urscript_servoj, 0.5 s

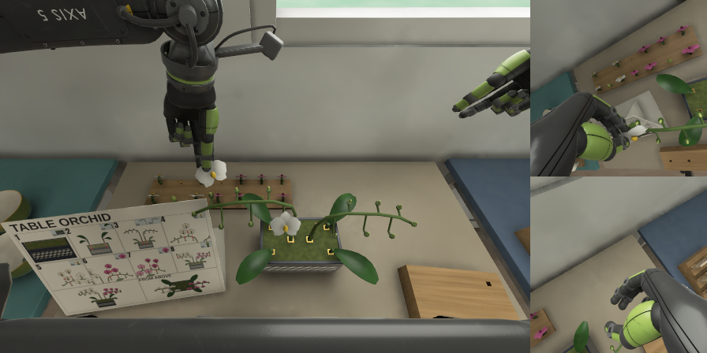R joints 120 75 -95 103 -84 100 -84, 431 -367 435, -2 55 -83, 44 -74 -50, 25, tips 15 27 124, 23 67 125, 6 67 125, -10 40 66, -21 39 60. L joints 117 31 -96 112 -67 102 -83, 334 103 391, -60 1 -80, -75 -38 55, 0, tips 15 -40 125, 24 -55 125, 7 -54 126, -10 -41 61, -21 -40 55. Torso joints 443. Base. Head 0 54. Camera 95 -2 682, 58 0 -81, 0 -100 0
servoj([2.1019, 1.3035, -1.6508, 1.7908, -1.4666, 1.7374, -1.4655]) # right
rq_move(190) # right
set_thumb([0.015, 0.027, 0.124]) # right
set_index([0.023, 0.067, 0.125]) # right
set_middle([0.006, 0.067, 0.125]) # right
set_ring([-0.010, 0.040, 0.066]) # right
set_little([-0.021, 0.039, 0.060]) # right
servoj([2.0436, 0.5324, -1.6842, 1.9468, -1.1642, 1.7802, -1.4498]) # left
rq_move(255) # left
set_thumb([0.015, -0.040, 0.125]) # left
set_index([0.024, -0.055, 0.125]) # left
set_middle([0.007, -0.054, 0.126]) # left
set_ring([-0.010, -0.041, 0.061]) # left
set_little([-0.021, -0.040, 0.055]) # left
set_torso([0.443])
set_base([0.000, 0.000, 0.0000])
set_head([0.0020, 0.9482])

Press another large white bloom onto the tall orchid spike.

servoj([2.1024, 1.3011, -1.6506, 1.7904, -1.4663, 1.7374, -1.4637]) # right
rq_move(189) # right
set_middle([0.006, 0.066, 0.125]) # right
set_ring([-0.010, 0.041, 0.066]) # right
set_little([-0.021, 0.039, 0.059]) # right
servoj([2.0066, 0.2823, -1.5817, 2.0730, -1.1866, 1.7010, -1.5818]) # left
set_thumb([0.015, -0.045, 0.123]) # left
set_index([0.024, -0.052, 0.124]) # left
set_middle([0.006, -0.051, 0.124]) # left
set_little([-0.021, -0.040, 0.056]) # left
set_base([0.000, 0.000, 0.0001])
